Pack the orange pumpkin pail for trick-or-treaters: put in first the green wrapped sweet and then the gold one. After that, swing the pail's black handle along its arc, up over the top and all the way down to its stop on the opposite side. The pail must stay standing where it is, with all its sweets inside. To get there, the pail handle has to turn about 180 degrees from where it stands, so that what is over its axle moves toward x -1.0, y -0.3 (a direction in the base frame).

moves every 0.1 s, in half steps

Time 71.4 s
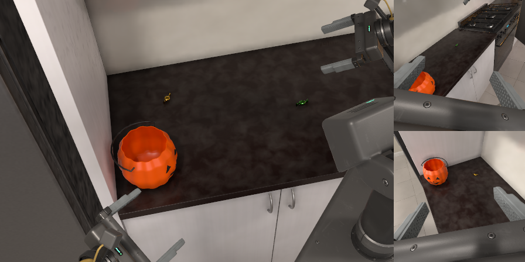C551 R561692464416550522515481597110e673674418 L469692355557529577564542436110e423707250

hold
R500504500 L500504500
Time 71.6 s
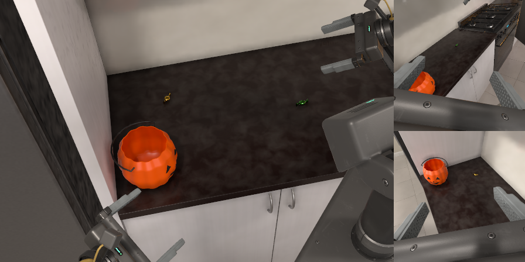C551 R561692464416550522515481597110e673674418 L469692355557529577564542436110e423707250

R500514500e500514500 L500514500e500514500
R500528500e500530500 L500528500e500528500
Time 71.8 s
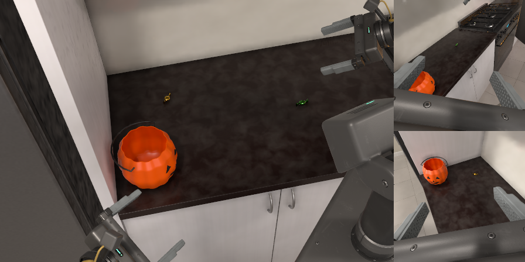C551 R561694464416550522515481597110e673675418 L469694355557529577564542436110e423708250

R500542500e500542500 L500542500e500542500
R500552500e501548498 L500552500e502550497
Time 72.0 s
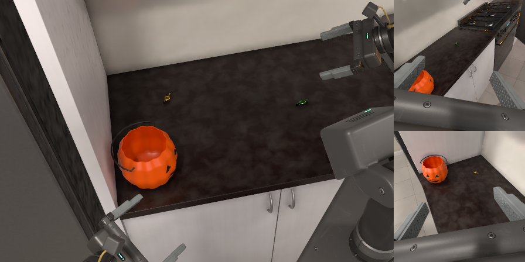C551 R561697464416550522515481597110e673679418 L469697355557529577564542436110e423712250

R500556500e501550498 L500558500e502554497
R500552500e500550500 L500552500e501550498
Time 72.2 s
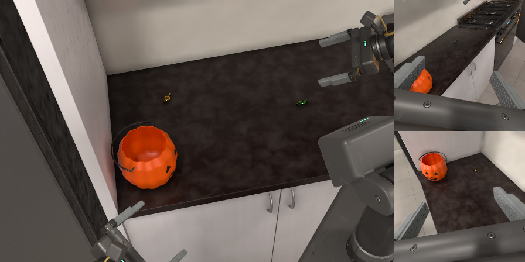C551 R561705464416550522515481597110e673684418 L469704355557529577564542436110e424718249

R500546500e500546500 L500546500e500546500
R500544500e500544500 L500542500e500544500
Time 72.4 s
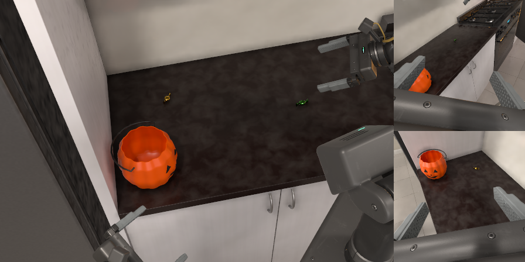C551 R561709464416550522515481597110e673689418 L469708355557529577564542436110e424722249

R500544500e500544500 L500544500e500546500
R500546500e500546500 L500546500e500546500
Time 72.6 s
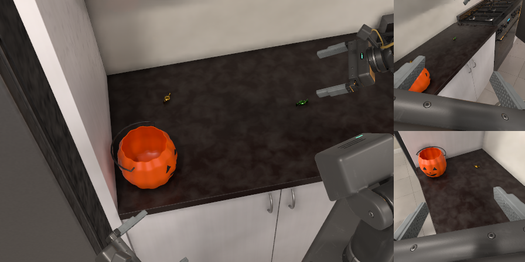C551 R561713464416550522515481597110e673693418 L469713355557529577564542436110e424727249

R501544498e500546500 L501546498e500546500
R499544497e500546500 L501544498e500544500
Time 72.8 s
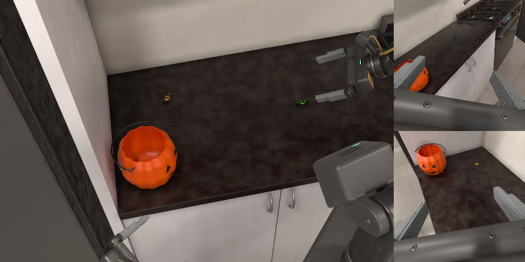C551 R561717464416550522515481597110e673698418 L469716355557529577564542436110e424731249

R498544499e500544500 L500544500e500544500
R500546500e500544500 L500544500e500546500
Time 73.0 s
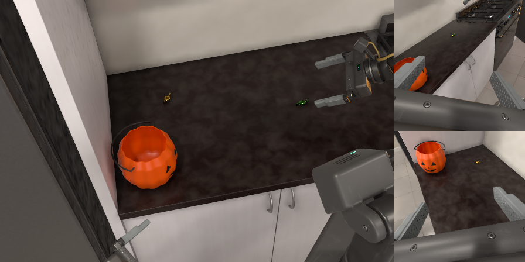C551 R561723464416550522515481597110e673702418 L469722355557529577564542436110e424736249

R500540500e500542500 L500540500e499542502
R500528500e499538502 L500528500e497534505
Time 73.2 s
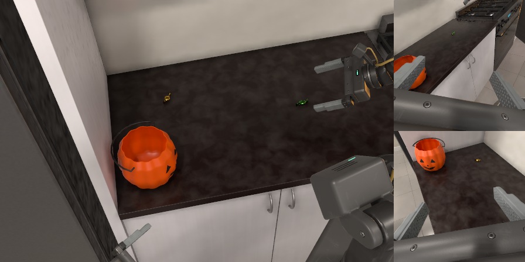C551 R561726464416550522515481597110e673706418 L469726355557529577564542436110e424740249

R500514500 L500514500
hold
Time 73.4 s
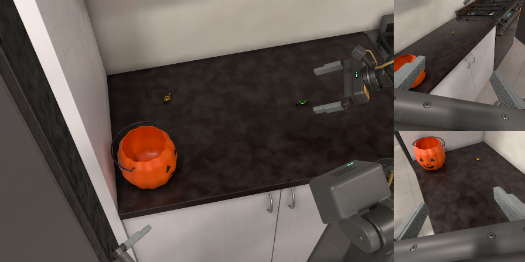C551 R561727464416550522515482597110e673709418 L469726355557529577564542436110e423742250

hold
hold
hold
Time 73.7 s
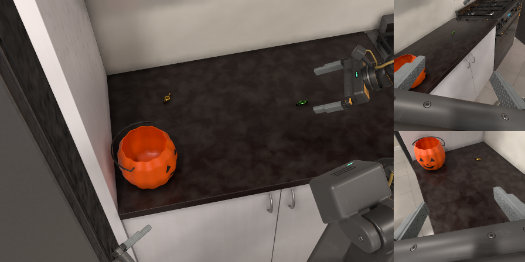C551 R561727464416550522515481597110e673709418 L469727355557529577564542436110e423742250

R506518522497500493460
R509538547493502489460
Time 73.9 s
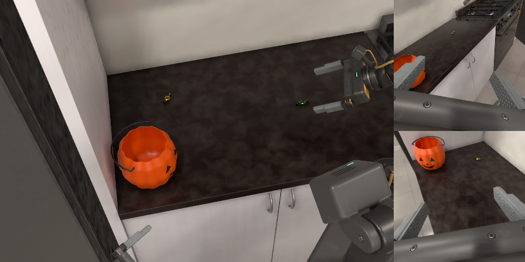C551 R561727465416550522514481597110e673708419 L469727355557529577564542436110e423742250

R513556571490504482460
R515568584489504479500
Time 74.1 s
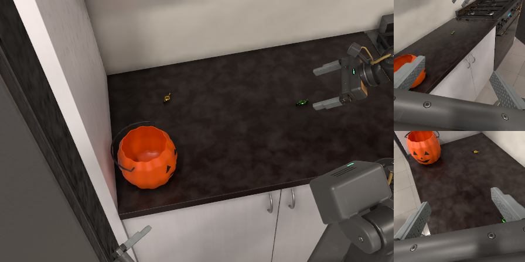C551 R563733472420556521514484598095e670707423 L469727355557529577564542436110e423742250

R518574590488504477460
R519574593488504474462
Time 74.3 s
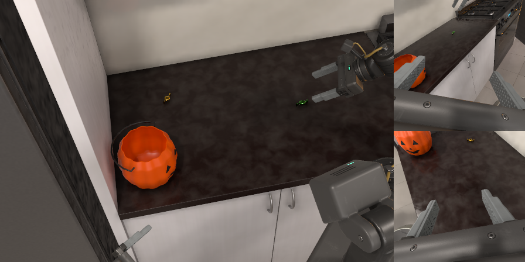C551 R564739479423561519514487598073e667705429 L469727355557529577564542436110e423742250

R520574591488504474500
R519578593488504474500
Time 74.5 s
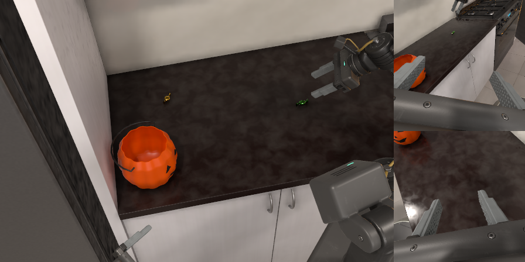C551 R566747490430570517514491599055e662704436 L469727355557529577564542436110e423742250

R517580592488504474500
R516580586487504476500e436520576
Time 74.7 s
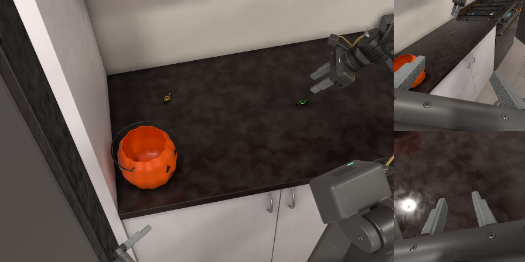C551 R568753497435574515514493599042e656704444 L469727355557529577564542436110e423742250

R511584579488506477500e434530572
R507584567490506478500e432540567
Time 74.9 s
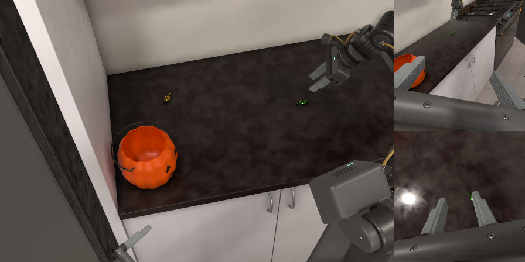C551 R570764507443581511515497599042e650707451 L469727355557529577564542436110e423743250

R500574547492504481500
R498560527494502487500
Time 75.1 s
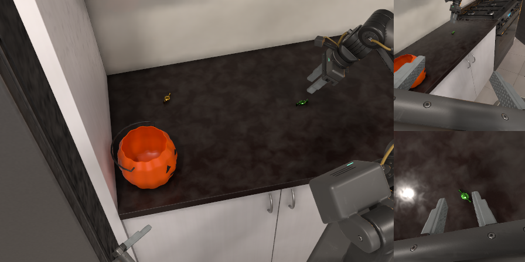C551 R570771512448585509516500599042e644710457 L469727355557529577564542436110e423742250

R498534511498502492500
R499512502
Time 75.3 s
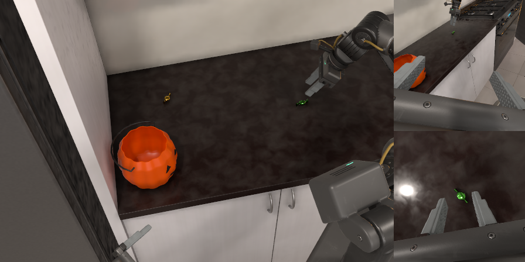C551 R569776514451587508517501599042e641712459 L469727355557529577564542436110e423742250

hold
hold
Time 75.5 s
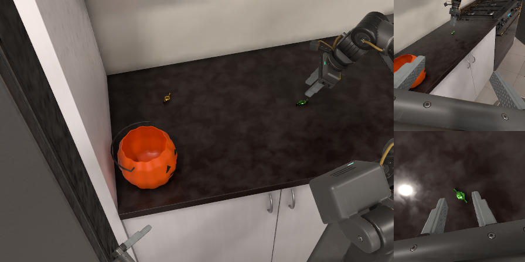C551 R569776514451587509517500598042e641712459 L469727355557529577564542436110e423742250

hold
R495516501
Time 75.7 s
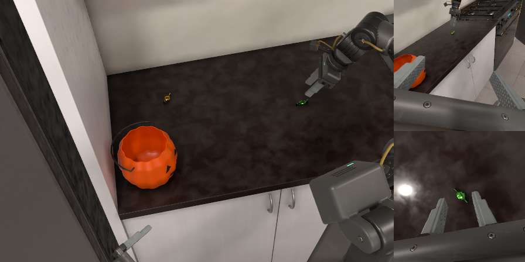C551 R569776513451587509517500598042e641712459 L469727355557529577564542436110e423742250

R490532501
R486550501
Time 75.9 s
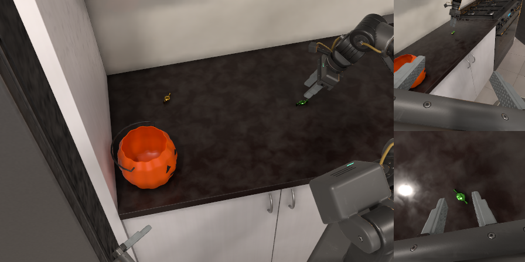C551 R568779514451587509517500598042e641713459 L469727355557529577564542436110e423742250

R486554501
R487554502
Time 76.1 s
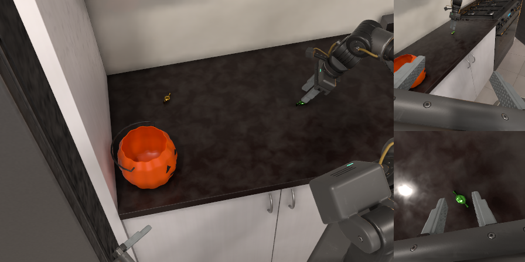C551 R567784514451587508517500599042e640714460 L469727355557529577564542436110e423742250

R489546503
R490536501
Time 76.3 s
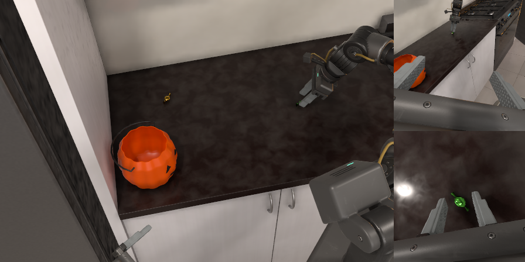C551 R566789514451587508517500599042e638715461 L469727355557529577564542436110e423742250

R493526500
R497514501
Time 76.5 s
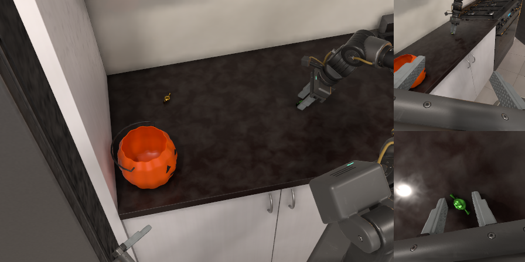C551 R565792514451587508517500599042e638716462 L469727355557529577564542436110e423742250

hold
hold
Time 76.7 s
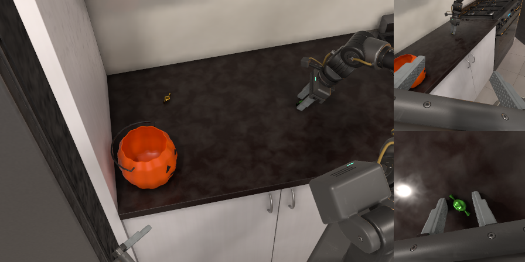C551 R565792514451587509517500599042e638716462 L469727355557529577564542436110e423742250

R500500500500500500496
hold
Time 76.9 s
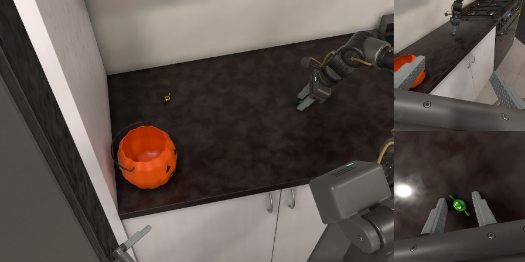C551 R565792514451587509517500599039e638716462 L469727355557529577564542436110e423742250

hold
R500500500500500500496
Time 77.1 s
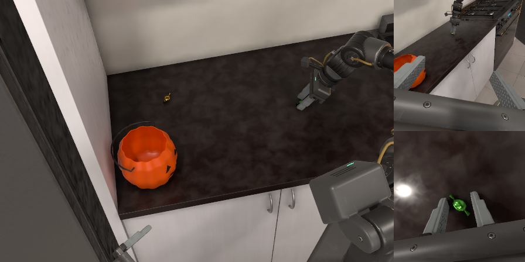C551 R565792514451587509517500599034e638716462 L469727355557529577564542436110e423742250

hold
R500500500500500500496
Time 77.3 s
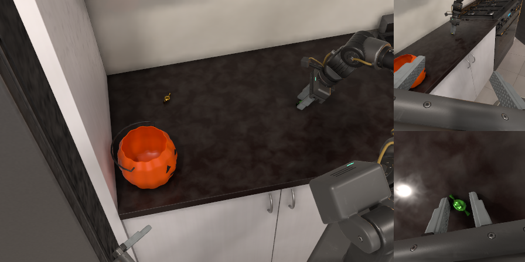C551 R565792514451587509517500598031e637716462 L469727355557529577564542436110e423742250

hold
R501500498500500500496
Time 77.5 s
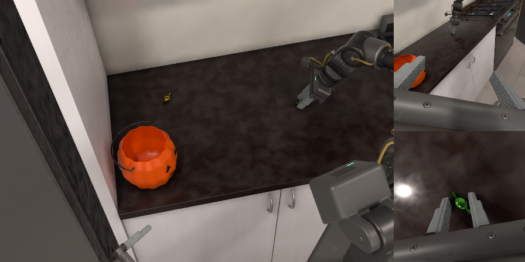C551 R565792514451587509517500599027e638716462 L469727355557529577564542436110e423742250

hold
R500500500500500500496
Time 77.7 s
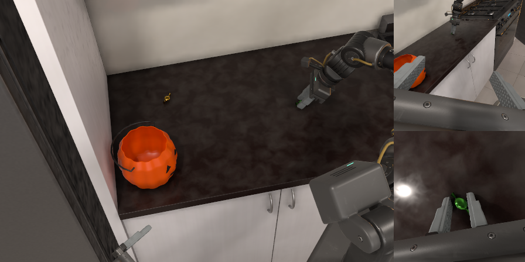C551 R565792514451587509517500598023e638716462 L469727355557529577564542436110e423742250

hold
R500500500500500500496
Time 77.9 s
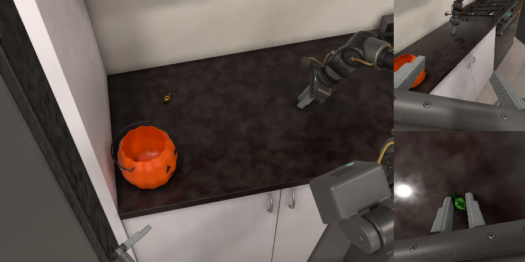C551 R565792514451587509517500598019e638716462 L469727355557529577564542436110e423742250

hold
R500500500500500500496
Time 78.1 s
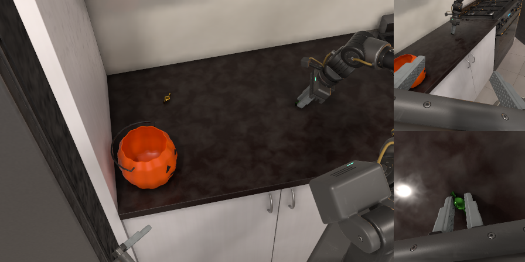C551 R565792514451587509517500598018e638716462 L469727355557529577564542436110e423742250

hold
R500500500500500500496
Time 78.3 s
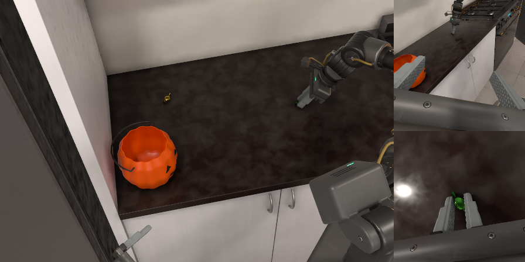C551 R565792514451587509517500598017e638716462 L469727355557529577564542436110e423742250

hold
hold
R498476499
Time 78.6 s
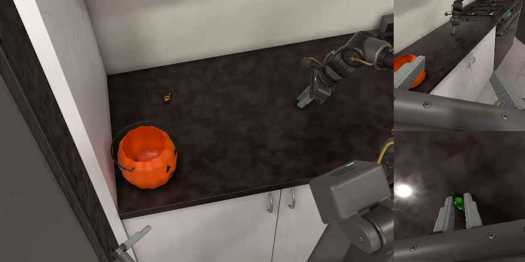C551 R565792514451587509517500598017e638716462 L469727355557529577564542436110e423742250

R495450497
R484420492500502500500
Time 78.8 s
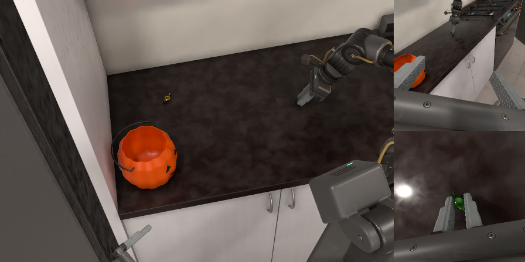C551 R564788514451587509517500598017e638715461 L469727355557529576564542436110e423742250

R469408482498504499500
R445408472499506497500
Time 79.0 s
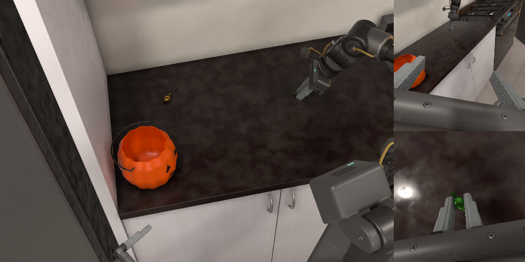C551 R562779513451587509519500598017e638715461 L469727355557529577564542436110e423742250

R424420459499506497500
R408438452499506497500
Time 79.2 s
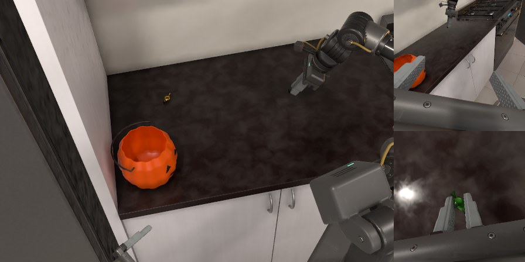C551 R555771509452587510521500598017e635716463 L469727355557529577564542436110e423742250

R398452448498506499500
R393466445498506499500
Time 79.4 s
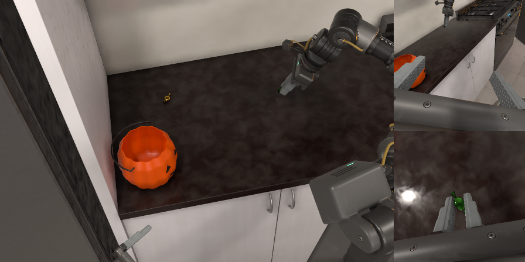C551 R545766504453588511523500597017e629719467 L469727355557529577564542436110e423742250

R393472445498506499500e416506536 Le500502500
R391474441498506499500e415482533 Le500502500
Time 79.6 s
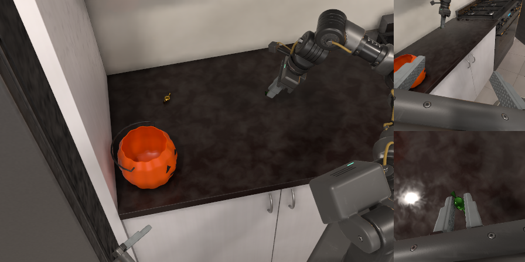C551 R535764499454588512525501597017e620721471 L469727355557529577564542436110e423743250

R392472442501506498500e414466528
R395476442501506498500e407462523 Le500498500
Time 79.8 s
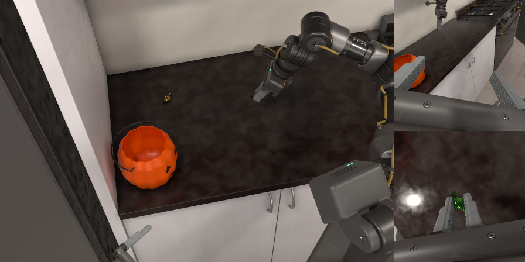C551 R524761493454588513528500596017e612717474 L469727355557529577564542436110e423743250

R394476444498506499500e403456519
R393476445498506499500e400446512
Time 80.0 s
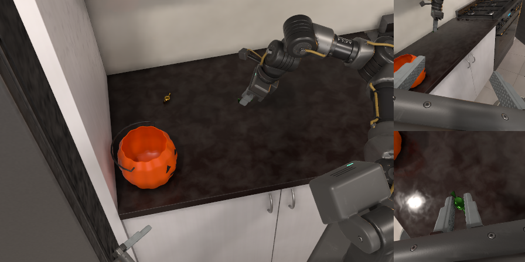C551 R514759487455588514530500596017e602713476 L469727355557529577564542436110e423743250

R392474442498506499500e395438505 L500500500
R394474444500506500500e395432496
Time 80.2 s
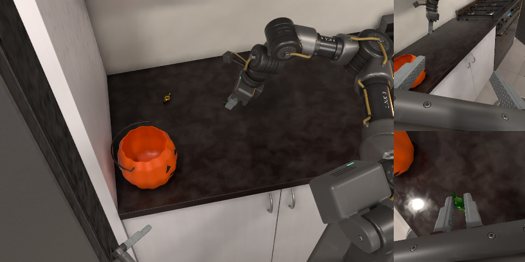C551 R503756482456589514532501595017e592707476 L469727355557529577564542436110e423743250

R395474442500506500500e396428487
R394474444500508500500e391422476
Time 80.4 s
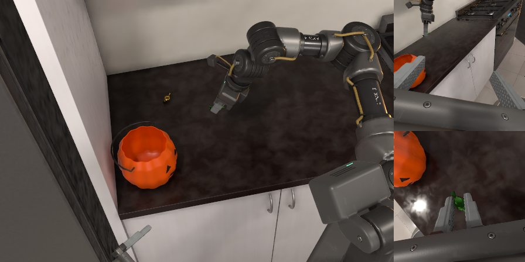C551 R493754476457589515534501594017e581700475 L469727355557529577564542436110e423743250

R392476442501508498500e391416465
R394476444501506498500e391418453
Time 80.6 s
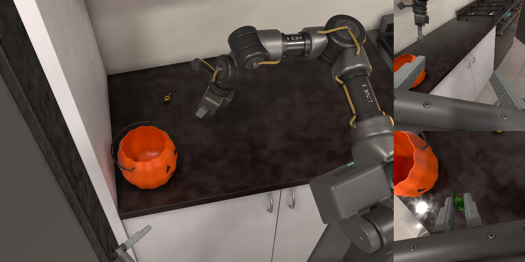C551 R482751471458589516536501593017e570692472 L469727355557529577564542436110e423743250

R394474444500506500500e390430446
R394476444500506500500e391452444
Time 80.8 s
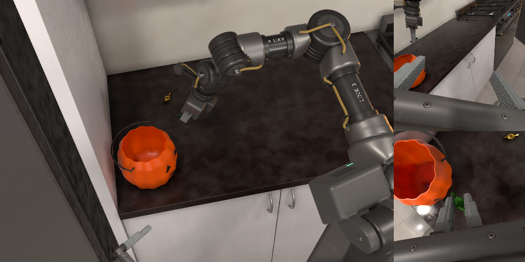C551 R472749465459589517538500592017e559684467 L469727355557529577564542436110e423743250

R396480445498506499500
R396486445498506499500
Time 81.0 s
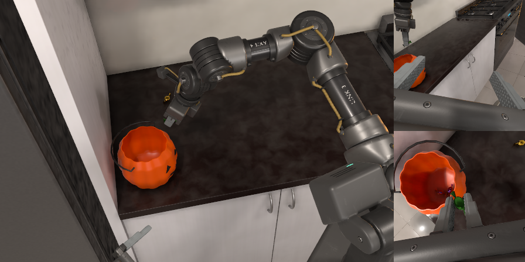C551 R461747460459590518540500592017e548681461 L469727355557529577564542436110e423743250

R403496449500506500500
R426516460502506501500
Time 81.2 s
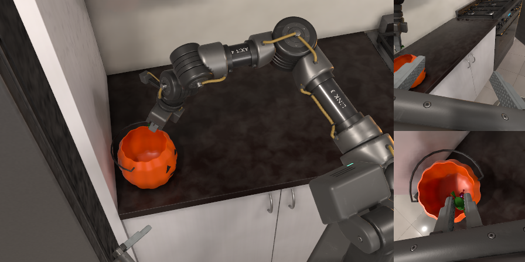C551 R451746455460590518542501591017e538681455 L469727355557529577564542436110e423743250

R453528474
R478524489500502500500
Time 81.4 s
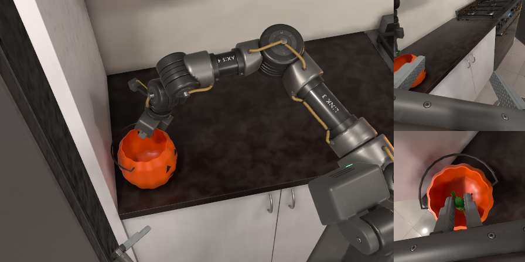C551 R446748452461590519544500590017e532682452 L469727355557529577564542436110e423743250

hold
hold
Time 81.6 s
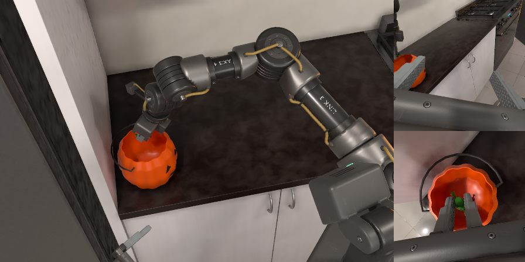C551 R445750451461590519544500590017e531683451 L469727355557529577564542436110e423743250

hold
hold
